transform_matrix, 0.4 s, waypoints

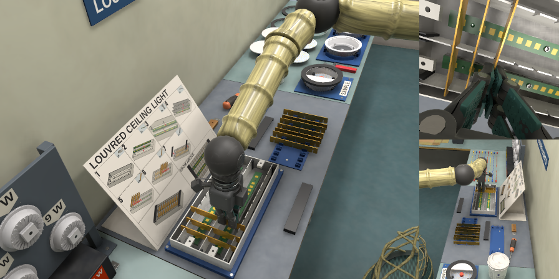R 711 238 59, 1 0 -100, -12 -99 0, 1. Camera 515 742 812, 31 -69 -66, -94 -34 -8
matrix: 0.993 -0.122 0.007 0.711 -0.122 -0.993 0.000 0.238 0.007 -0.001 -1.000 0.059; gripper: 0.001

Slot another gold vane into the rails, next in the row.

matrix: 0.993 -0.122 0.006 0.710 -0.122 -0.993 0.000 0.238 0.006 -0.001 -1.000 0.037; gripper: 0.000
